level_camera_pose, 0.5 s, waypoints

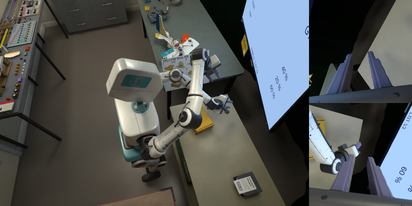R 296 820 647, 49 86 15, 83 -52 23, 30. L 483 1158 655, 68 64 35, -35 71 -62, 33. Base. Camera 1303, -6 86 51, 100 7 0
R574705412549586515583448523030 L621789414568564535465571438033 B500500500

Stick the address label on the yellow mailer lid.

R574705411549586515583448523030 L621789413568564535465571439033 B500500348
